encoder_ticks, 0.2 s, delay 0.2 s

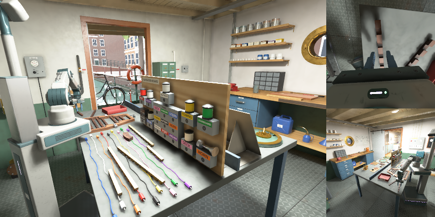R joints -54 66 -8 56 9 60 -27, 492 522 912, -1 -1 -100, 96 -29 -1, 32. Torso joints 612. Base. Camera -473 -1106 1348, 82 51 -25, 53 -85 -2
1434,2795,1956,2683,2145,2728,1745,32,612,0,0,2048

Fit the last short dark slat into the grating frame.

1438,2830,1964,2676,2145,2699,1740,32,612,0,0,2048
